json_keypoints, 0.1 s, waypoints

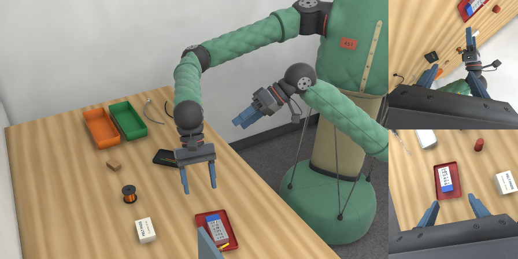R 1031 -272 102, 36 36 -86, 70 -72 0, 70. L 857 -225 232, 47 -63 -63, 79 -2 61, 70. Camera 1706 102 839, -71 -41 -57, -48 88 -3
{"right": {"points": [988.0, -314.2, 205.5, 999.8, -239.5, 102.2, 1062.4, -303.7, 101.8]}, "left": {"points": [801.3, -149.5, 307.0, 893.0, -225.4, 259.5, 821.6, -223.7, 204.4]}}

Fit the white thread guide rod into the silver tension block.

{"right": {"points": [982.4, -331.3, 232.3, 993.6, -257.0, 128.5, 1056.8, -320.7, 128.5]}, "left": {"points": [801.1, -149.0, 306.8, 892.9, -224.8, 259.1, 821.3, -223.4, 204.3]}}
